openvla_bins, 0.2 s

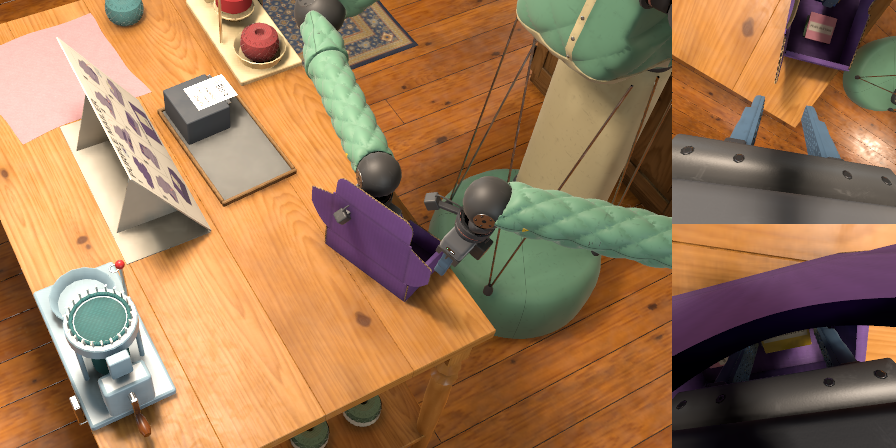R 70 23 1973, -7 58 81, -76 -56 33, 65. L 213 67 1730, -22 49 84, 64 -58 50, 45. Base. Camera 1641, 6 -58 -81

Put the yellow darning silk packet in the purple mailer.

130 108 101 129 127 127 163 124 128 130 130 128 128 104 128 128 128
